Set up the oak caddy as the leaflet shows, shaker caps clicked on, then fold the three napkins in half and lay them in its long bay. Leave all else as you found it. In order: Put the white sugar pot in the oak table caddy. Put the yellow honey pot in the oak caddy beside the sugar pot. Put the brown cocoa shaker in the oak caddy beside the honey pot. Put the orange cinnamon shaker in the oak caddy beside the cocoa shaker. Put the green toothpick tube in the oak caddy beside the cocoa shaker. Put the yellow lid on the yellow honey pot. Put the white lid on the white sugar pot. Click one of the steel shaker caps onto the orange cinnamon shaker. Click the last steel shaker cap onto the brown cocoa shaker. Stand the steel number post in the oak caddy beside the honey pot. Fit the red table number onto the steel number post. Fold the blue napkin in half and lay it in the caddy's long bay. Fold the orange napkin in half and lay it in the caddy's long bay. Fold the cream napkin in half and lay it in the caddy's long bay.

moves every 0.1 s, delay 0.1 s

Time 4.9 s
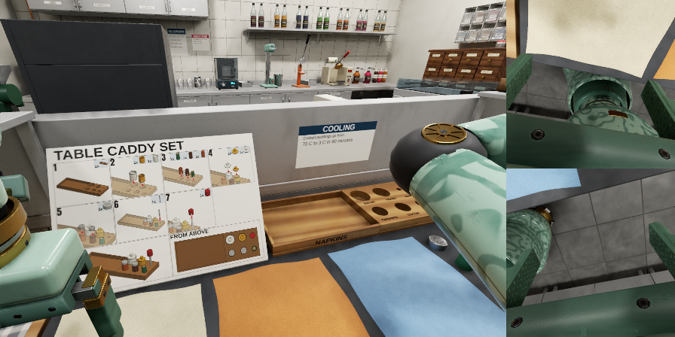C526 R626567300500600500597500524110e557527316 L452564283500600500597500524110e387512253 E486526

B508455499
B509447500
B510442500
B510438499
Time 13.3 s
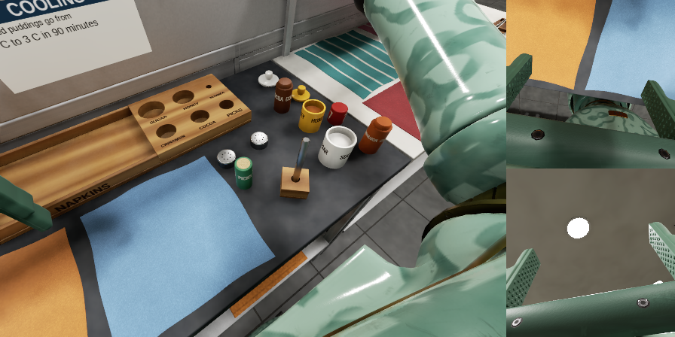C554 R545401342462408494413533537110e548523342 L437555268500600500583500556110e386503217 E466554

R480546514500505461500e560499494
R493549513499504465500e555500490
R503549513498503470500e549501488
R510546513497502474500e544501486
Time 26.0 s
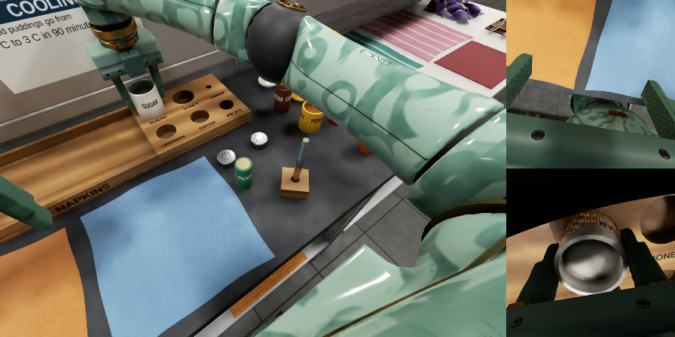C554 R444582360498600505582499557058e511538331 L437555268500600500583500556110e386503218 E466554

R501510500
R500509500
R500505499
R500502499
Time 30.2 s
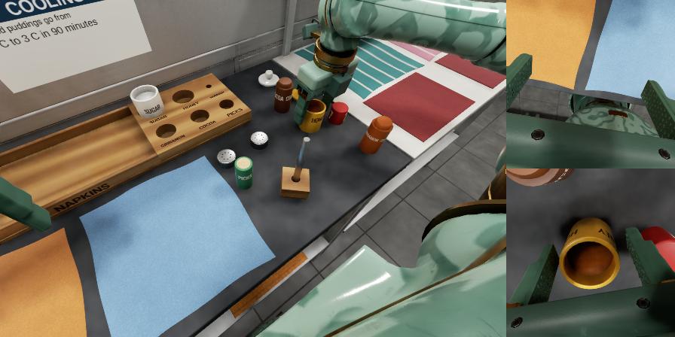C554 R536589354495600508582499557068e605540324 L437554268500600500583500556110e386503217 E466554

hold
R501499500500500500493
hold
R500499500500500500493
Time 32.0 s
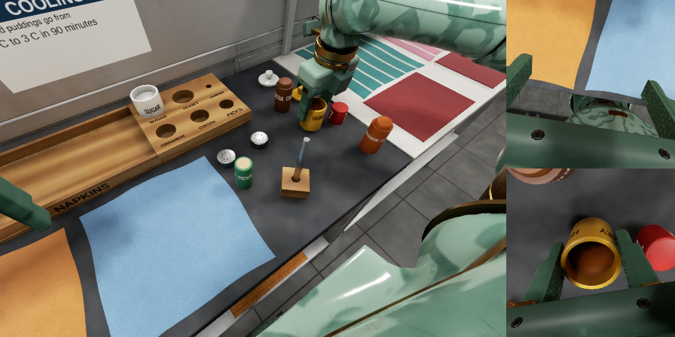C554 R535584354495600509582499557049e605539324 L437554268500600500583500556110e386503217 E466554

R485459498
R480459498
R475465499
R467478504
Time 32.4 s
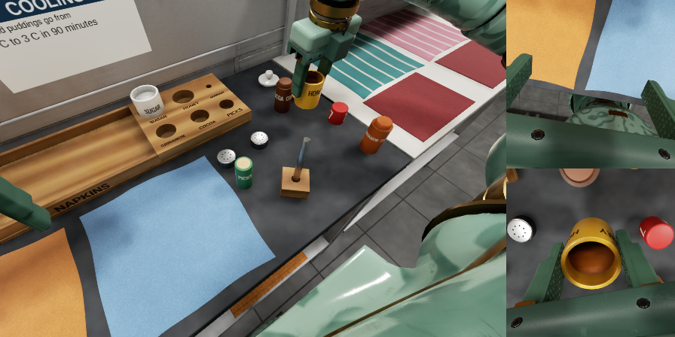C554 R527568354495600509582499557049e596535331 L437554268500600500583500556110e386503217 E466554

R461491509
R457499512
R455501512
R454501513
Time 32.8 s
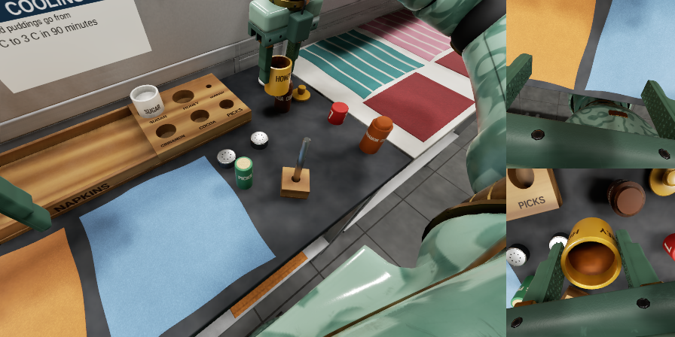C554 R512566358496600508582499557049e583534337 L437554268500600500583500556110e386503217 E466554

R455501513
R455502513
R455502513
R454502513500500501500
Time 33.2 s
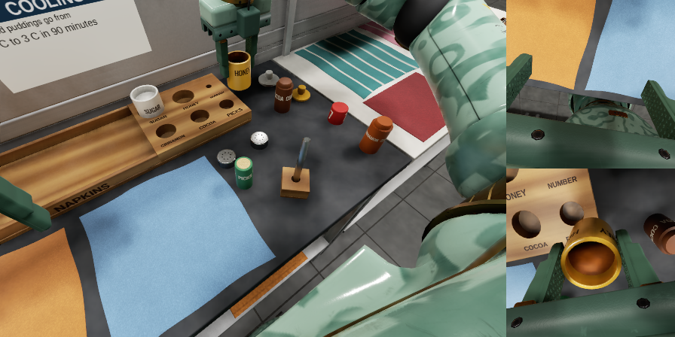C554 R492566364496600508582499557049e564534342 L437554268500600500583500556110e386503217 E466554

R454503512
R455506511
R456510510
R459516508
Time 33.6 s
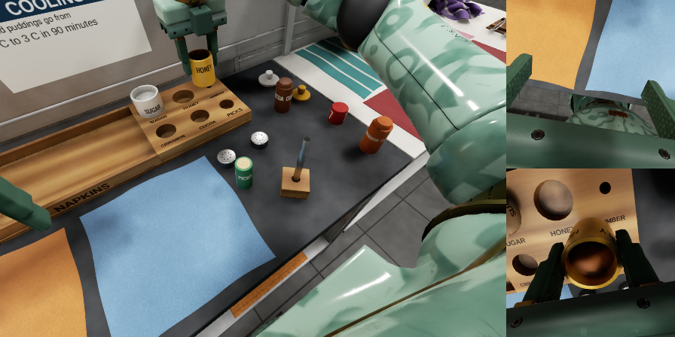C554 R471569370496600508582499557049e538534341 L437554268500600500583500556110e386503217 E466554

R466521506
R479521503
R491518501
R498511501
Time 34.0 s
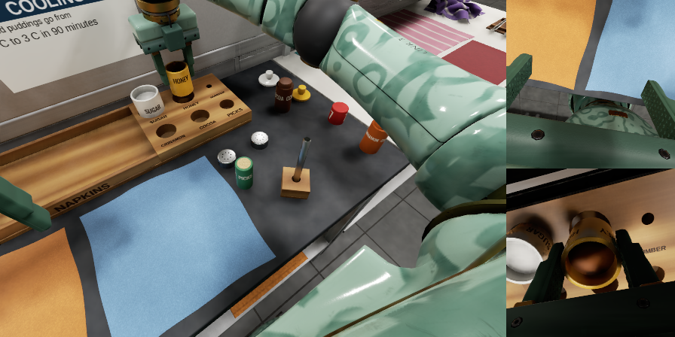C554 R461576372496600508582499557049e528537339 L437554268500600500583500556110e386503217 E466554

hold
hold
hold
R501500499
R501502499
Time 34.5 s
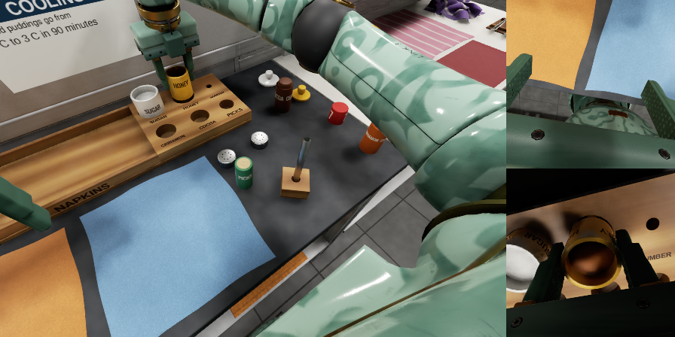C554 R460578372495600509582499557049e528539338 L437554268500600500583500556110e386503217 E466554

R501505499
R501507499
R501505499
hold
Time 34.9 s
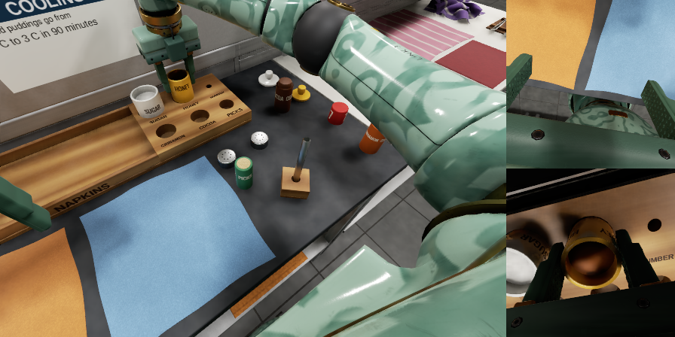C554 R461581372495600509582499557049e528541339 L437554268500600500583500556110e386503217 E466554

hold
R500499499
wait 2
R501503500
R501508500
R500510499
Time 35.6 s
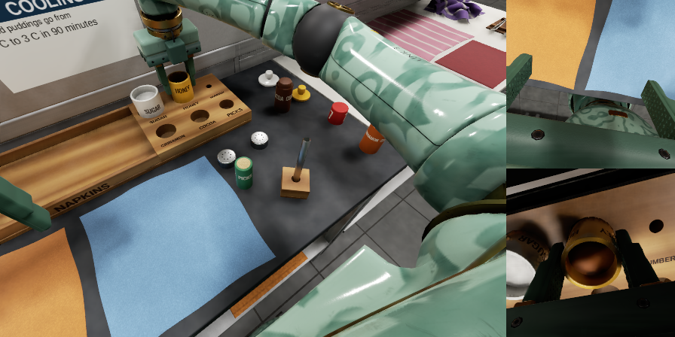C554 R461582372495600509582499557049e528541339 L437554268500600500583500556110e386503217 E466554

R500509499
hold
hold
hold
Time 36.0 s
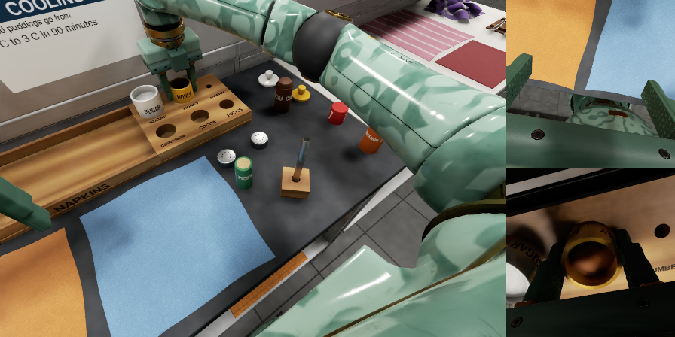C554 R460585372495599509582499557049e529543339 L437554268500600500583500556110e386503217 E466554

R501500500500500500510
R501500500500500500509
R500499499
hold
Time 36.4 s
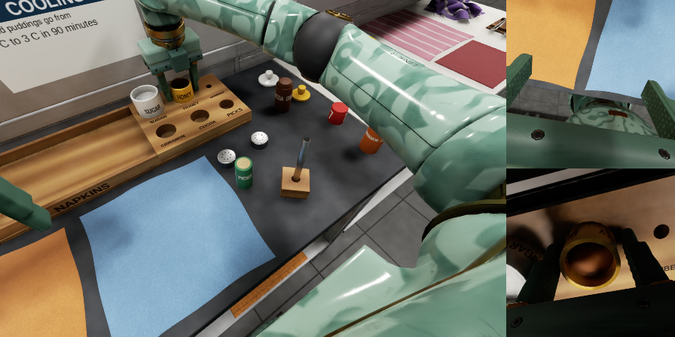C554 R461586372495599509582499557058e529544339 L437555268500600500583500556110e386503217 E466554

hold
hold
R501488500
R502475500
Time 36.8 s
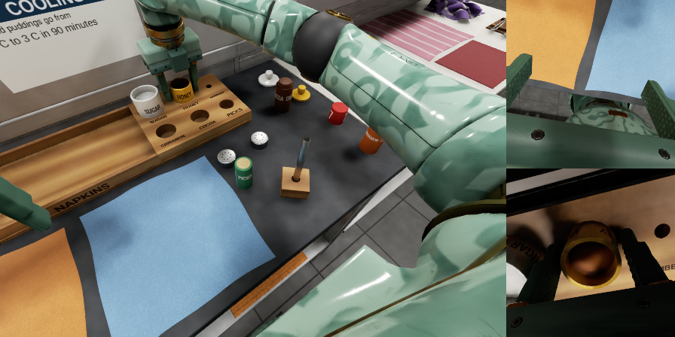C554 R461585372495600509582499557058e529543338 L437554268500600500583500556110e386503217 E466554

R507466500
R514466500
R527472500
R539481499
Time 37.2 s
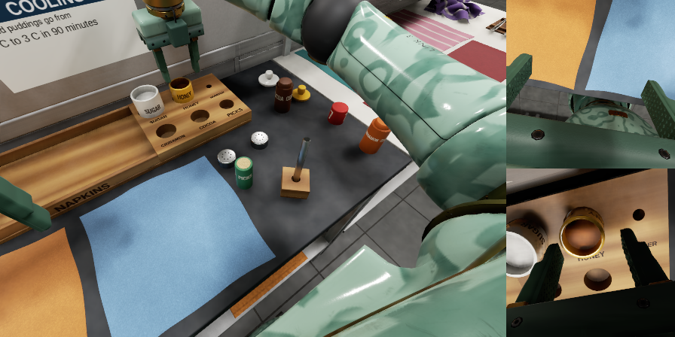C554 R467571372495599509582499557058e534535341 L437555268500600500583500556110e386503217 E466554

R545491498e544501508
R547497497e545504506
R547499497
R547501497
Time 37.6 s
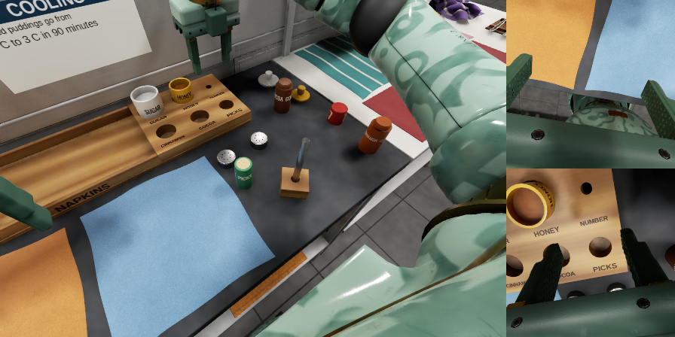C554 R484568371495599509582499557058e549536343 L437555268500600500583500556110e386503217 E466554

R547500497
R548500497
R547501497
R546503498
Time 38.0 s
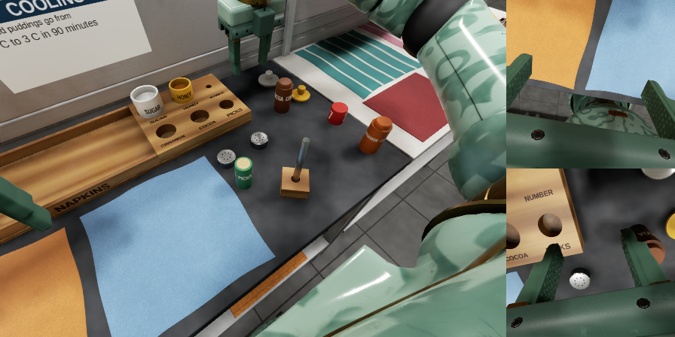C554 R506569369495599509582499557058e573537341 L437555268500600500583500556110e386503217 E466554

R541511501500500500500
R534522504
R522534504
R509539502
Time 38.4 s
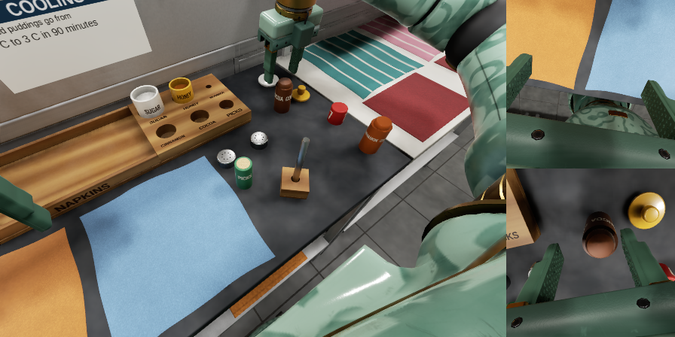C554 R519575370494599509582499557058e585539337 L437555268500600500583500556110e386503217 E466554

R502534500
R501522500
R501510500
hold
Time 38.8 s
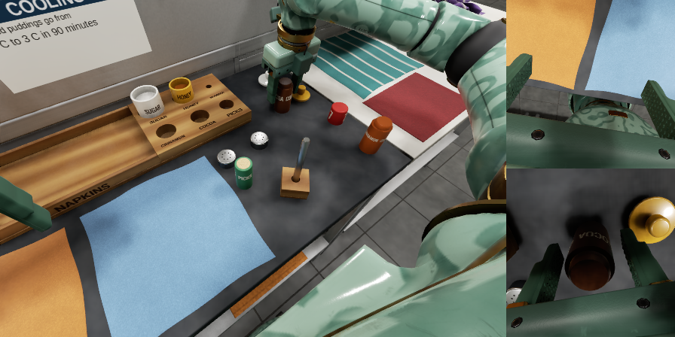C554 R521588370495599509582499557058e588545335 L437555268500600500583500556110e386503217 E466554

hold
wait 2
R500499499500500500493
hold
hold
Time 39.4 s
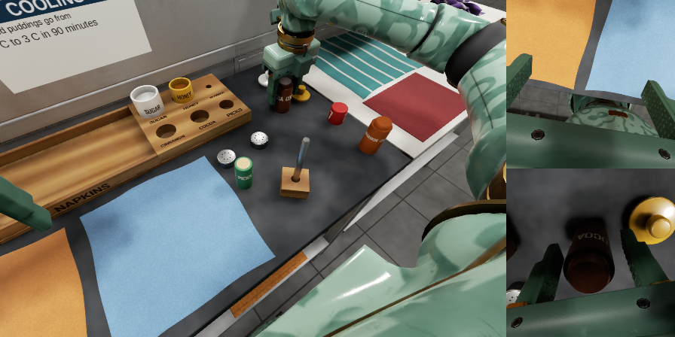C554 R521588370495599509582499557051e588546335 L437555268500600500583500556110e386503217 E466554

R500500499500500500493
hold
R500499500500500500493
R500499500
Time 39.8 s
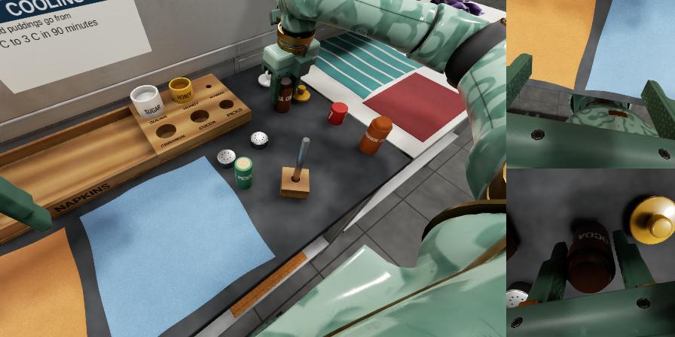C554 R521588370495599509582499557039e588546335 L437555268500600500583500556110e386503217 E466554

R500499500500500500493
R500499499
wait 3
R500489500
R498477499
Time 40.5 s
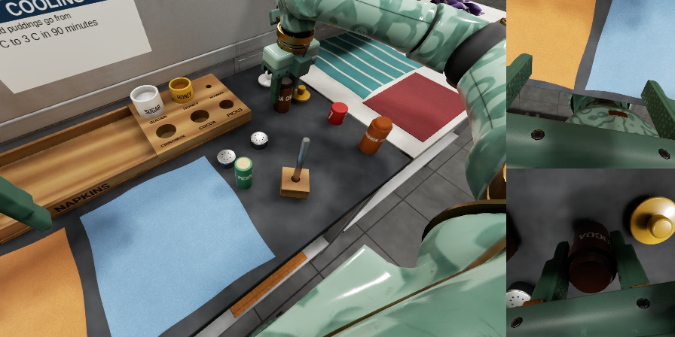C554 R520588370495600509582499557039e587545335 L437555268500600500583500556110e386503217 E466554

R491468496
R483467493
R475473490
R469481489e472493510
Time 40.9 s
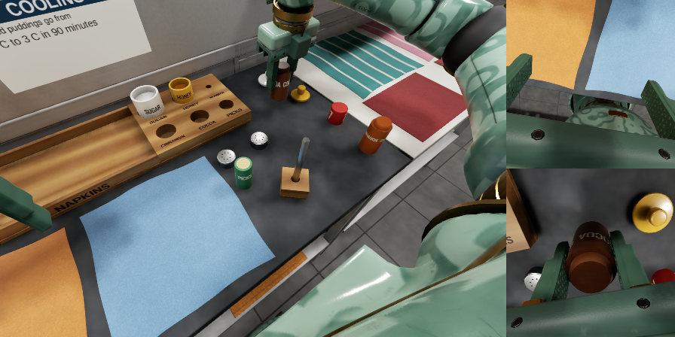C554 R517577369495599509582499557039e584541337 L437555268500600500583500556110e386503217 E466554

R463490487
R460496487
R459500486
R459500486
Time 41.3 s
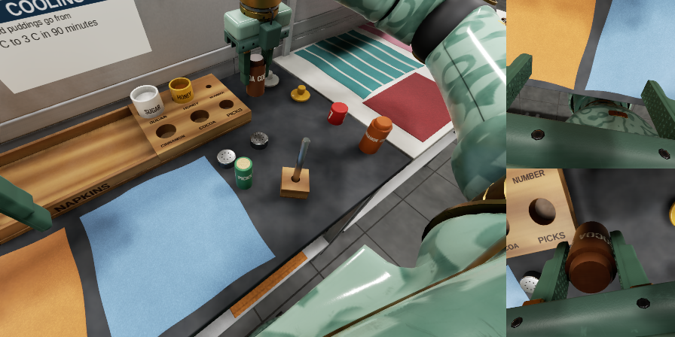C554 R499572364495600509582499557039e567538342 L437555268500600500583500556110e386503217 E466554

R459500486
R460501486
R462505486e465505500
R467511487
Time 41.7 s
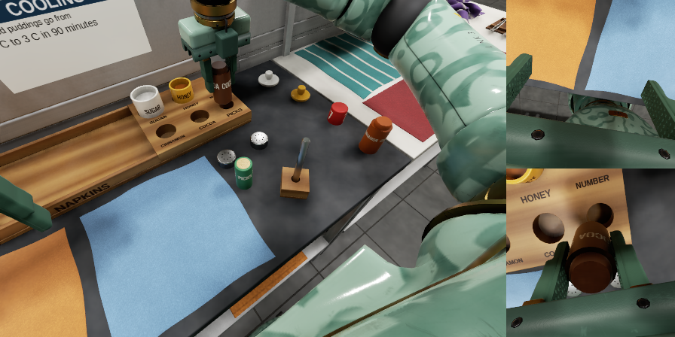C554 R484572359495599509582499557039e555537343 L437555268500600500583500556110e386503217 E466554

R477514490
R487512493
R495506496
hold
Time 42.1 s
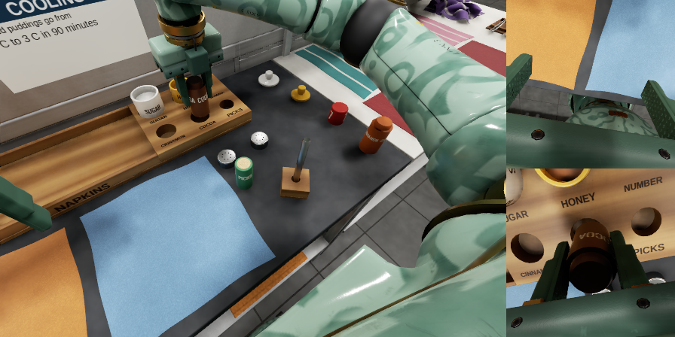C554 R473578355495599509582499557039e546540343 L437555268500600500583500556110e386503217 E466554

hold
R500501499
R500503498
R500506498
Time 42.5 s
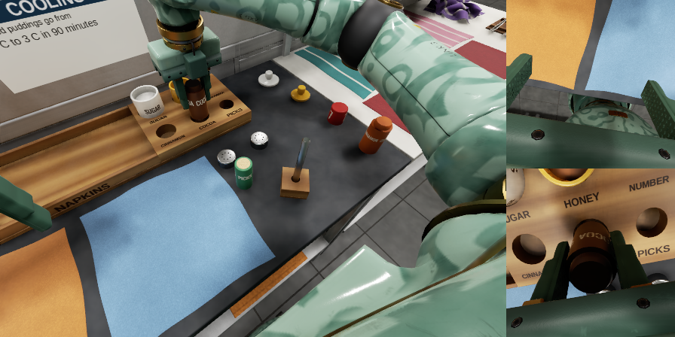C554 R472579354495599509582499557039e545541343 L437555268500600500583500556110e386503217 E466554

R500508499
R500506500
hold
hold
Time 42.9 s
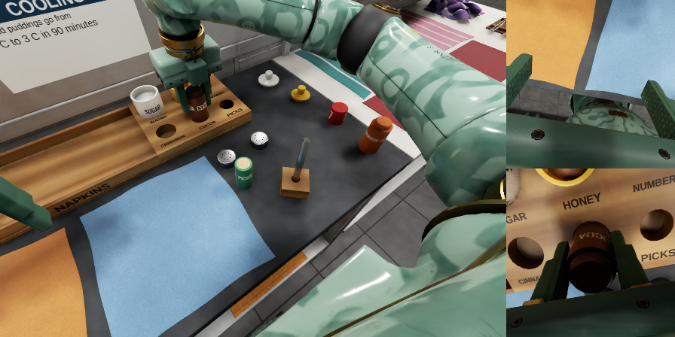C554 R472582354495599509582499557039e545543342 L437555268500600500583500556110e386503217 E466554

hold
R501503499
R501508499
R500510499
R500508500
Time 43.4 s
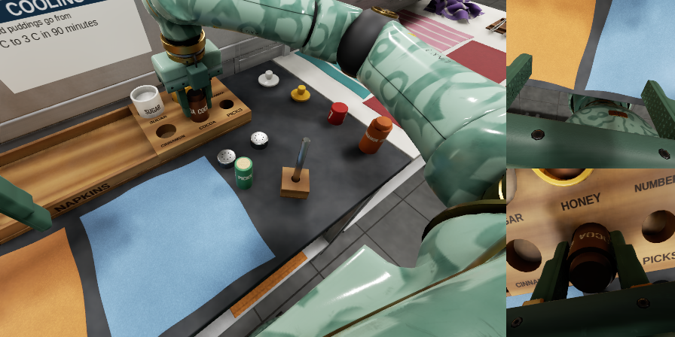C554 R472584354495599509582499557039e546544342 L437555268500600500583500556110e386503217 E466554

R500505500
hold
hold
hold
R501501500500500500514
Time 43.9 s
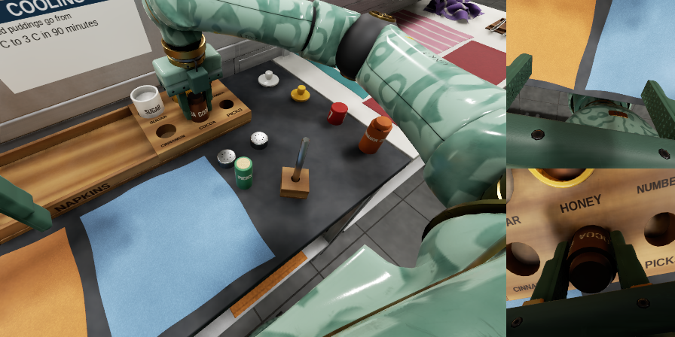C554 R472585354495599509582499557039e546545342 L437555268500600500583500556110e386503218 E466554

R501500500
hold
R500499499
hold
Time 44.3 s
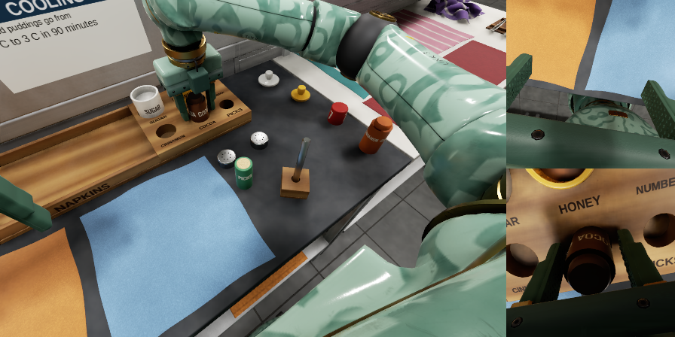C554 R472585354495599509582499557053e546545342 L437555268500600500583500556110e386503217 E466554

R500499499
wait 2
R500487500
R501474500
R507466499
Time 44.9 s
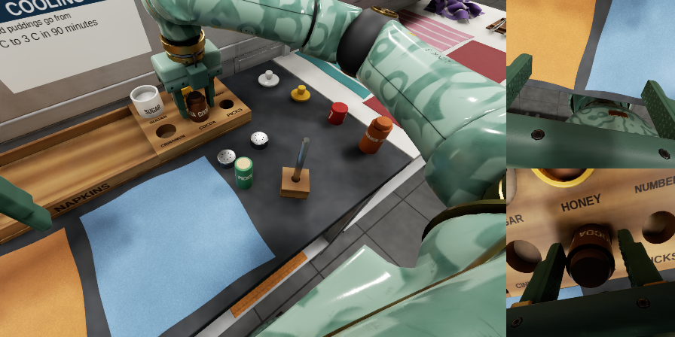C554 R472582354495599509582499557053e546544342 L437555268500600500583500556110e386503217 E466554

R515466499500500500503
R528473499
R540482498e536492501
R547491495
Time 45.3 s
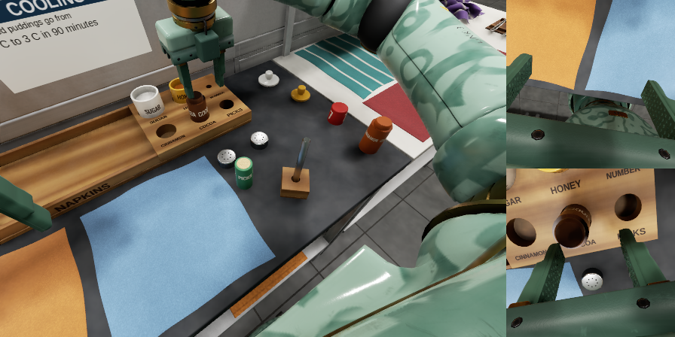C554 R481570354494599509582499557056e551535343 L437555268500600500583500556110e386503217 E466554

R548498492
R548500490
R548500490
R548500490
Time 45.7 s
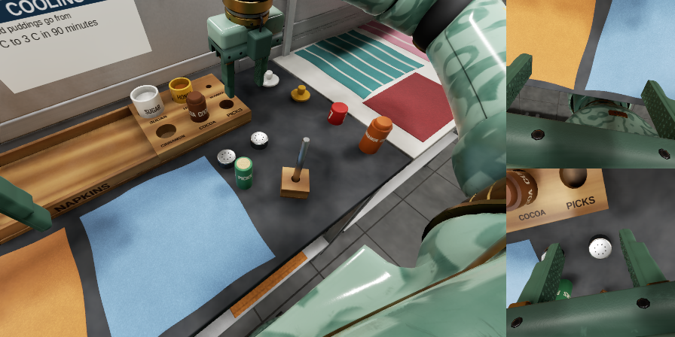C554 R501568350494599510582499557056e571534341 L437555268500600500583500556110e386503217 E466554

R548500491
R548500490
R548501490
R548501490
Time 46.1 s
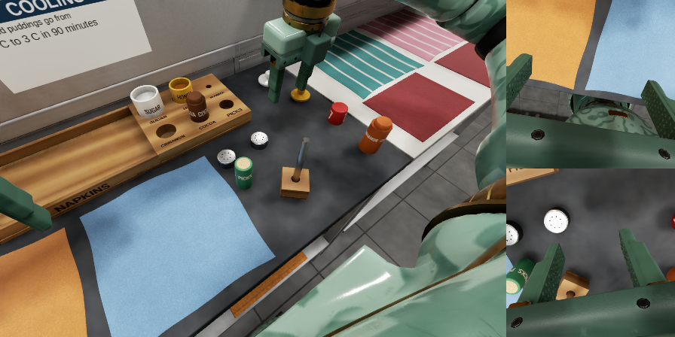C554 R521568346494599509582500557056e591534334 L437555268500600500583500556110e386503217 E466554

R548500491
R548500491
R548500491499500500503
R548501491
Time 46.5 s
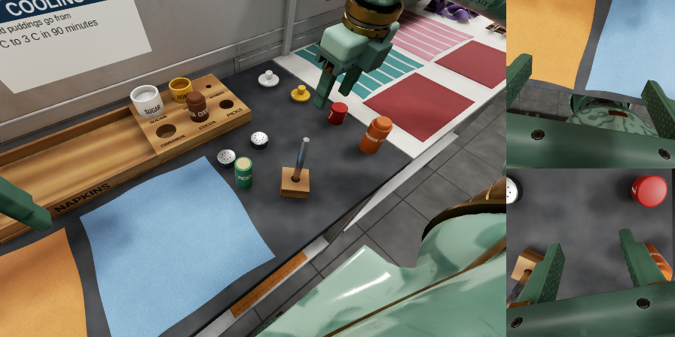C554 R544569341494599509582500557059e613534316 L437555268500600500583500556110e386503217 E466554

R547504491
R544511491500500499500
R538520493
R525532496
